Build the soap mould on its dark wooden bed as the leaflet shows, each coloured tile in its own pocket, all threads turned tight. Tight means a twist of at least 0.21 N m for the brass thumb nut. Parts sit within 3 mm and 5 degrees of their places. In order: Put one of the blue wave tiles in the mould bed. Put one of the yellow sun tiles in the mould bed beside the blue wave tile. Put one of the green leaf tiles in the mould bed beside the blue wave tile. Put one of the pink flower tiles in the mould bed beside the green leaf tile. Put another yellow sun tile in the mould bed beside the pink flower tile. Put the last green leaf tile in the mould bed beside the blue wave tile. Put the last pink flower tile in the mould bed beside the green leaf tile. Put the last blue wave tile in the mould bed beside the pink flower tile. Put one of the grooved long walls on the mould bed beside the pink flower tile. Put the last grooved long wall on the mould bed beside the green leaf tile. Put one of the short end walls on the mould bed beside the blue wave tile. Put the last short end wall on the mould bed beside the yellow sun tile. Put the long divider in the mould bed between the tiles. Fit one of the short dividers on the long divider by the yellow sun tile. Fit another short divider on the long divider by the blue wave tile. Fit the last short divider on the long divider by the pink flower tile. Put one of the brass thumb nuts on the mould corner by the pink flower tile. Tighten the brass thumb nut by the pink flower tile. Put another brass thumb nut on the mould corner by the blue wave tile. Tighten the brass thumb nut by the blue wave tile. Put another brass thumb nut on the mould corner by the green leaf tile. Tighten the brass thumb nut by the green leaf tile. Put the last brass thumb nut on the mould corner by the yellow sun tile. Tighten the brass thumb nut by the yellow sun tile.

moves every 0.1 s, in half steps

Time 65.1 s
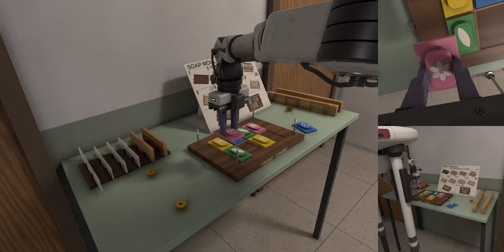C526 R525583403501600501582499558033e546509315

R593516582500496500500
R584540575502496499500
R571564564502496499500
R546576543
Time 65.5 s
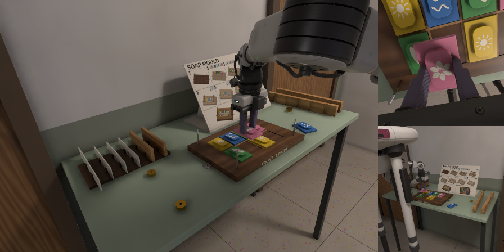C526 R541593417500600500580499560033e538509329

R524576523500498500500
R509558509
R504536503e489526506
R500516500
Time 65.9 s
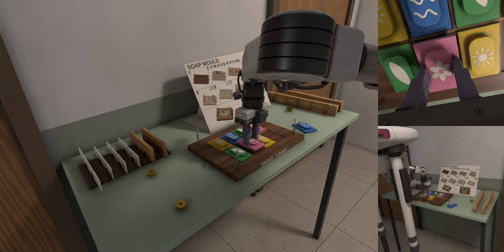C526 R544604419501600500580499560033e534515334

hold
hold
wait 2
R499506498
R499514498
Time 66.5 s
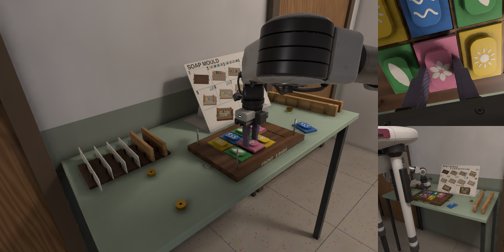C526 R543605419501600500580499560033e534516334

R500516500
R498514501
hold
hold
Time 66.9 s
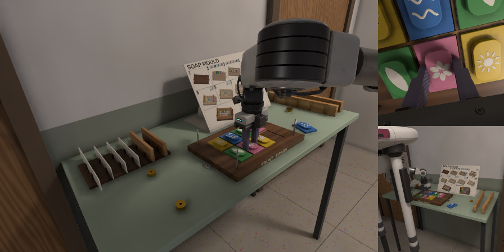C526 R543607419501600500580499560033e533517334

hold
R500500500500500500511
hold
hold
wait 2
